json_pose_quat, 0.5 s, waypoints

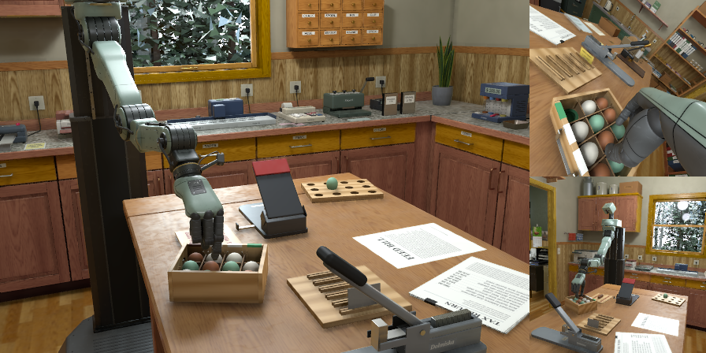R 862 153 97, 1 0 -100, 99 10 2, 25, tips 19 26 148, 19 87 150, 8 52 88, -14 49 78. Base. Camera 1939 -89 574, -91 32 -27, 34 94 -2
{"arm": {"position": [0.862, 0.153, 0.097], "rotation": [0.004, 0.670, 0.742, 0.007], "gripper": 0.025, "thumb": [0.019, 0.026, 0.148], "index": [0.019, 0.087, 0.150], "middle": [0.008, 0.052, 0.088], "ring": [-0.014, 0.049, 0.078]}, "base": [0.000, 0.000, 0.000]}

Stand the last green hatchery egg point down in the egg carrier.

{"arm": {"position": [0.837, 0.231, 0.175], "rotation": [0.014, 0.619, 0.785, 0.000], "gripper": 0.026, "thumb": [0.019, 0.025, 0.148], "middle": [0.008, 0.052, 0.090], "ring": [-0.014, 0.049, 0.079]}}
